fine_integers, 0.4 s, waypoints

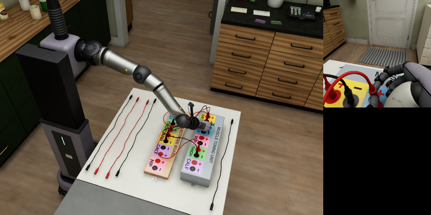R 85 -773 100, 75 1 -67, -6 -100 -8, 1, tips 13 29 90, 18 47 93, 6 38 52, -9 37 47. Base. Camera -942 -895 1185, 68 25 -69, 35 -94 1
8456,-77313,9965,-28196,1325,-12594,131,1317,2880,9022,1808,4705,9279,553,3838,5238,-855,3682,4660,0,0,0

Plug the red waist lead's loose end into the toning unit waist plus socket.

8092,-76899,9749,-29209,540,-13625,0,1811,4791,7919,1988,2824,7896,554,3836,5247,-854,3690,4663,-11,10,0
